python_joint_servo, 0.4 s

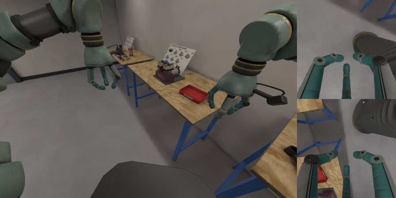R joints 109 45 -75 114 -119 140 111, 399 -211 274, 0 0 -100, 0 100 0, 43, tips 0 -33 146, 24 14 145, -24 14 145. L joints 122 43 -91 100 -113 135 -80, 440 228 320, 0 0 -100, 0 -100 0, 24, tips 0 27 144, 15 -8 142, -15 -8 142. Torso joints 288. Base. Head 8 39. Camera 111 11 535, 77 10 -63, 13 -99 0
right.servo_j([1.900, 0.785, -1.315, 1.994, -2.082, 2.445, 1.940])
right.gripper.move(0.043)
right.move_thumb(0.000, -0.033, 0.146)
right.move_index(0.024, 0.014, 0.145)
right.move_middle(-0.024, 0.014, 0.145)
left.servo_j([2.134, 0.751, -1.581, 1.741, -1.973, 2.362, -1.395])
left.gripper.move(0.024)
left.move_thumb(0.000, 0.027, 0.144)
left.move_index(0.015, -0.008, 0.142)
left.move_middle(-0.015, -0.008, 0.142)
torso.move(0.288)
base.move(0.000, 0.000, 0.000)
head.move(0.131, 0.674)

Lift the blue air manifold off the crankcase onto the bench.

right.servo_j([1.899, 0.782, -1.318, 1.989, -2.084, 2.444, 1.937])
right.gripper.move(0.057)
right.move_thumb(0.000, -0.037, 0.147)
right.move_index(0.032, 0.018, 0.147)
right.move_middle(-0.032, 0.018, 0.147)
left.servo_j([2.133, 0.752, -1.583, 1.738, -1.973, 2.361, -1.399])
left.gripper.move(0.046)
left.move_thumb(0.000, 0.030, 0.146)
left.move_index(0.027, -0.015, 0.146)
left.move_middle(-0.027, -0.015, 0.146)
base.move(0.009, 0.011, -0.014)
